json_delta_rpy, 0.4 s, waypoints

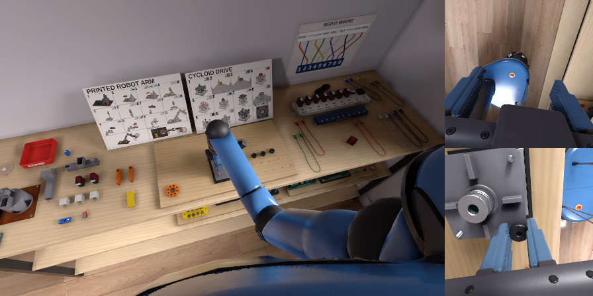R 511 -112 985, 0 0 -100, -100 -8 0, 24. L 102 547 1012, 0 1 -100, 100 -8 0, 94. Base. Head -15 57. Camera 98 -18 1758, 53 -14 -84, -26 -97 0

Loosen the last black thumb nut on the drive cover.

{"right": {"position": {"x": 0.2, "y": 0.1, "z": 0.8}, "rotation": {"roll": 0.0, "pitch": 0.0, "yaw": 55.4}, "grip": 0.00}, "left": {"position": {"x": 0.3, "y": -0.6, "z": -0.1}}, "base": {"forward": 0.0, "left": -0.7, "turn_left": 0.0}}
